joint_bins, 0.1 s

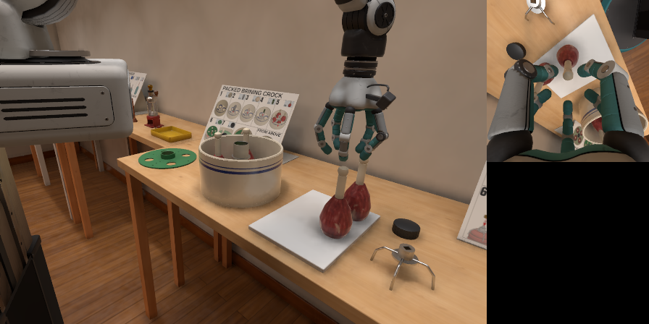R joints 0 35 106 0 39 -113, 583 6 1081, 0 0 -100, -40 92 0, 59, tips 0 -37 146, 36 -12 147, 22 30 146, -22 30 146, -36 -12 146. Torso joints 891. Base. Camera 170 -446 1269, 34 87 -36, 93 -36 2

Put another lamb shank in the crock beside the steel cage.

128 129 128 128 127 128 89 128 130 128 126 129 128 127 126 128 130 126 128 130 128 128 128 128 128 128
